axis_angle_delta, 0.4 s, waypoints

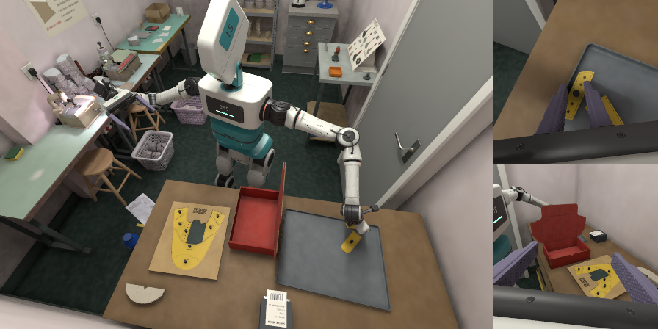R 392 -278 428, 14 96 -23, 98 -16 -10, 128. L 204 760 39, -38 34 -86, 66 75 0, 29. Base. Camera 843 507 1078, -54 -31 -79, -48 88 -2

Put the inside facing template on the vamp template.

right position: 0.0 0.0 0.0
left position: -0.1 0.0 -0.5; rotation: -0.05 -0.97 -0.26 0.1; gripper: 0.0
base: 0.0 0.0 0.0
